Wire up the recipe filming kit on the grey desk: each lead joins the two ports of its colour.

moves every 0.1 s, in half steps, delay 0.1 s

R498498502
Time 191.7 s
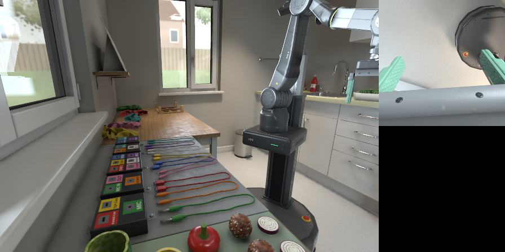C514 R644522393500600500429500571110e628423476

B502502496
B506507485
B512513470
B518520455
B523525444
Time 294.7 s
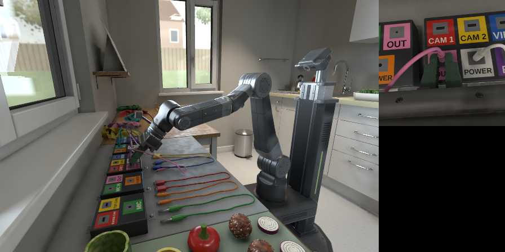C514 R447574406435573480471500596009e570508447

R500520500
R500522500
R500524500
R500520500
R500522500
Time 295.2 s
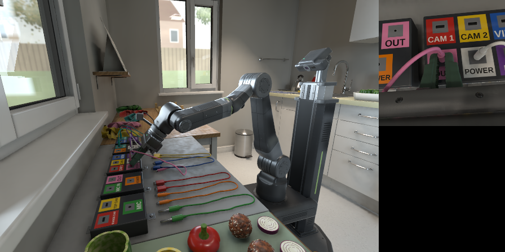C514 R447575406434573480471500596009e569508447

hold
hold
R500510500502500498500
R500502502500500500511
R500498502
hold
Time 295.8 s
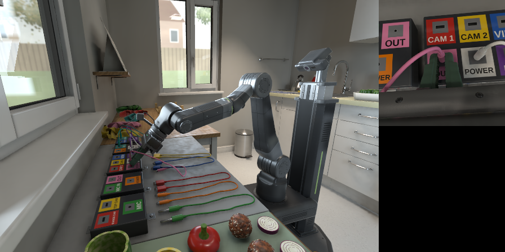C514 R447575406434572480471500596009e570508447

hold
R504498501
R513490503
R524480507
R545468519
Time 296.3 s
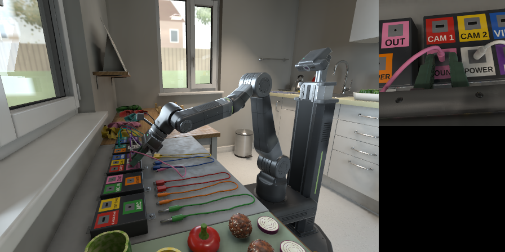C514 R449574406434572480471500596020e572507448

R566454531
R587442542502498502500
R597438549507494503500
R585438533522478507500
R566444510539460512500
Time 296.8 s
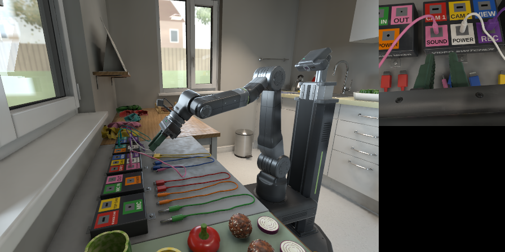C514 R469560416433572480467495594020e595500461

R549452491548450514500
R541458481550448516500
R535466474552446515500
R532472470554444515500
R528480467555444517500
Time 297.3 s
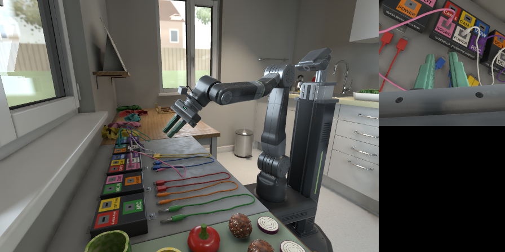C514 R481549412432571481434451557020e603499465

R525488464555444517503
R520496461555446517500
R518504459555446517504
R515510458554446515500
R513514456554446515500
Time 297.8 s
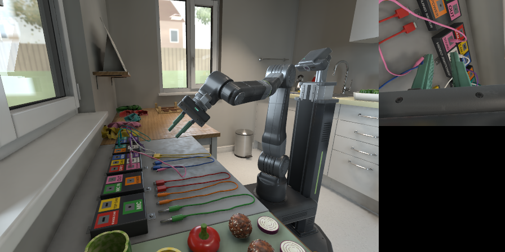C514 R487547402430569482432428487024e603499464

R509516455555446517500
R505518456555446517500
R501520457554446515503
R496524456556446514500
R491524457556446514500
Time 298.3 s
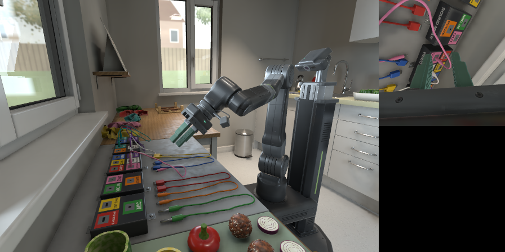C514 R489552390429568483465444425027e598500458

R487526458556448514500
R481532461554450515500
R478540464552452513500
R477548470541460509500
R481552478530472508500
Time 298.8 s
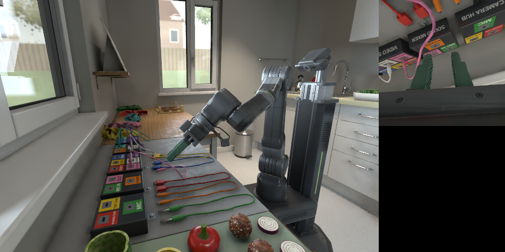C514 R485560379428568484508485401027e592502450

R487546487515486505500
R495534495
R500516500
hold
R500498502
